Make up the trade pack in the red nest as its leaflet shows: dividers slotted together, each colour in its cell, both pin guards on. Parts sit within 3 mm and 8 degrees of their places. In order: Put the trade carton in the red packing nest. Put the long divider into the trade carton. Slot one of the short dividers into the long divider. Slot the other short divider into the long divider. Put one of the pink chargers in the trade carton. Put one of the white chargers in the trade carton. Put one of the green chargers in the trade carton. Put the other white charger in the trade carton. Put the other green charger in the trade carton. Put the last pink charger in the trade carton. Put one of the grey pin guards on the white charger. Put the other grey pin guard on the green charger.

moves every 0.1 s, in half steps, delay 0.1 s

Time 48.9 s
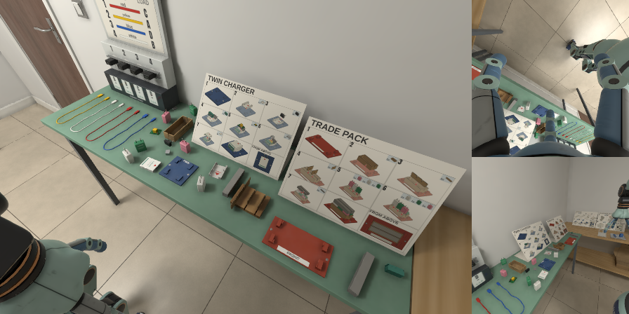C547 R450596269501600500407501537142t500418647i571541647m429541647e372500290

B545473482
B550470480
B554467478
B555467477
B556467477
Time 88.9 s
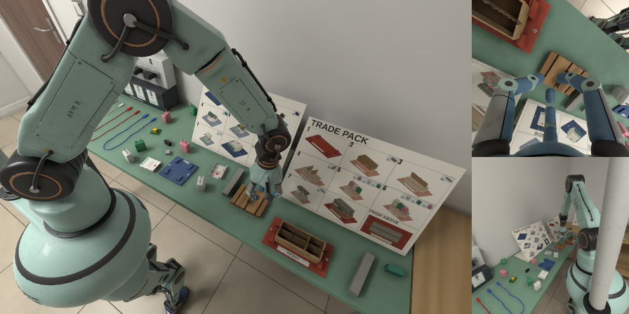C547 R522649353501600499414501550023t500480646i517510646m483510647e464521345

R468516534
R487518514
R497516503
R500510500
hold
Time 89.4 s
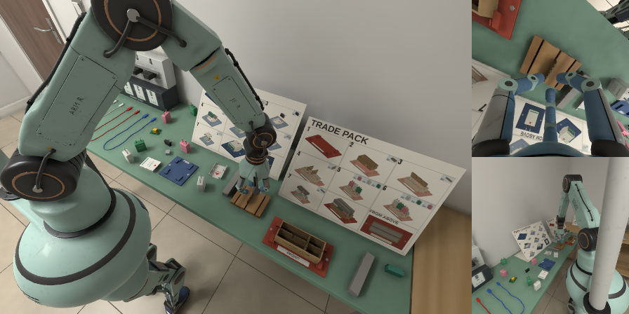C547 R517653358500600500414500550023t500480646i517510646m483510647e464522347

hold
hold
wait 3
R500512500
R502524500
R502532500500502502500
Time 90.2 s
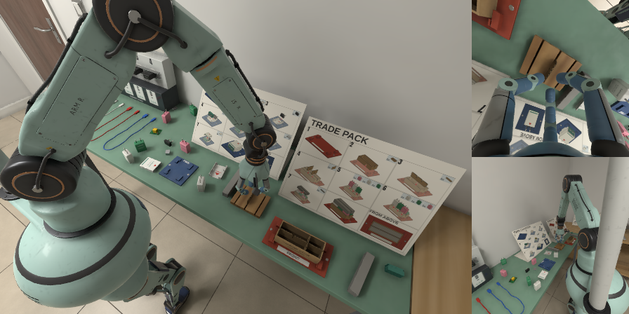C547 R517655358500600500414500550023t500480646i517510646m483510647e466523348

R500534500
R498528500
R500518500
R500510500
R500506500
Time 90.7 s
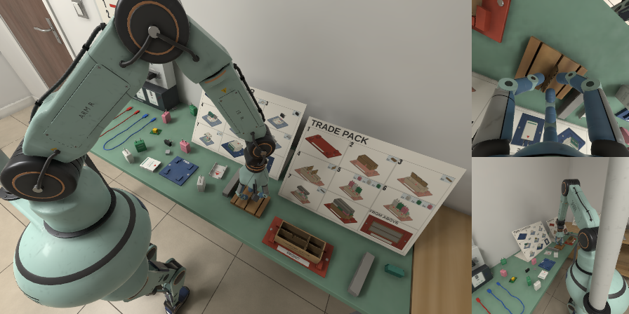C547 R517662358499600500414499551023t500480646i517510646m483510647e469527349

hold
hold
hold
Rt500505500i496498500m505497500
hold
Rt500505500m505497500
